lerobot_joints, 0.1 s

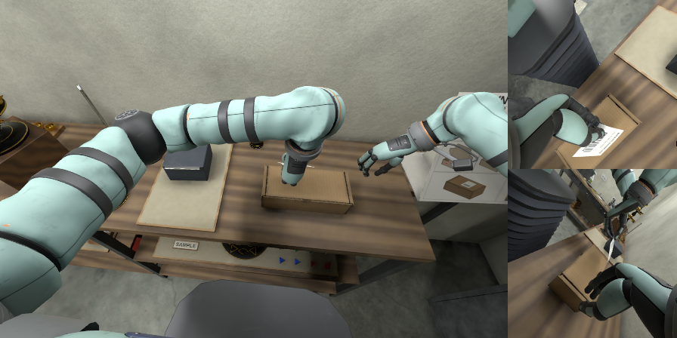R joints 42 63 -34 98 130 -91 -32, 446 -251 132, 0 0 -100, 1 100 0, 14, tips 12 26 104, 18 52 105, 4 53 105. L joints 77 18 -61 99 116 -130 -43, 415 -38 169, 68 1 -73, 73 0 68, 0, tips 14 -33 104, 19 -40 105, 5 -41 105. Torso joints 306. Base. Head 6 50. Camera 103 6 576, 59 7 -81, 10 -99 -1
{"right_j1.pos": 41.6, "right_j2.pos": 63.5, "right_j3.pos": -33.6, "right_j4.pos": 97.5, "right_j5.pos": 130.2, "right_j6.pos": -90.6, "right_j7.pos": -31.7, "right_grip.pos": 17, "right_thumb_x.pos": 12.3, "right_thumb_y.pos": 26.3, "right_thumb_z.pos": 104.3, "right_index_x.pos": 18.0, "right_index_y.pos": 52.3, "right_index_z.pos": 105.0, "right_middle_x.pos": 3.6, "right_middle_y.pos": 52.5, "right_middle_z.pos": 105.3, "left_j1.pos": 76.7, "left_j2.pos": 17.7, "left_j3.pos": -61.1, "left_j4.pos": 99.4, "left_j5.pos": 115.7, "left_j6.pos": -129.8, "left_j7.pos": -42.7, "left_grip.pos": 0, "left_thumb_x.pos": 14.3, "left_thumb_y.pos": -32.6, "left_thumb_z.pos": 104.2, "left_index_x.pos": 19.3, "left_index_y.pos": -40.3, "left_index_z.pos": 104.8, "left_middle_x.pos": 4.6, "left_middle_y.pos": -40.8, "left_middle_z.pos": 105.2, "t1.pos": 306.2, "forward.pos": 0.0, "left.pos": 0.0, "turn_left.pos": 0.0, "pan.pos": 6.0, "tilt.pos": 50.0}

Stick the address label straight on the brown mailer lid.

{"right_j1.pos": 41.8, "right_j2.pos": 63.3, "right_j3.pos": -33.6, "right_j4.pos": 97.3, "right_j5.pos": 130.2, "right_j6.pos": -90.6, "right_j7.pos": -31.8, "right_grip.pos": 17, "right_thumb_x.pos": 12.4, "right_thumb_y.pos": 25.9, "right_thumb_z.pos": 104.4, "right_index_x.pos": 18.0, "right_index_y.pos": 52.5, "right_index_z.pos": 105.1, "right_middle_x.pos": 3.6, "right_middle_y.pos": 52.2, "right_middle_z.pos": 105.1, "left_j1.pos": 76.8, "left_j2.pos": 9.9, "left_j3.pos": -61.9, "left_j4.pos": 93.0, "left_j5.pos": 107.9, "left_j6.pos": -129.5, "left_j7.pos": -43.6, "left_grip.pos": 0, "left_thumb_x.pos": 19.5, "left_thumb_y.pos": -50.4, "left_thumb_z.pos": 96.6, "left_index_x.pos": 16.0, "left_index_y.pos": -28.8, "left_index_z.pos": 99.1, "left_middle_x.pos": 4.3, "left_middle_y.pos": -35.1, "left_middle_z.pos": 102.1, "t1.pos": 305.5, "forward.pos": -0.1, "left.pos": -0.1, "turn_left.pos": 0.0, "pan.pos": 6.0, "tilt.pos": 50.0}
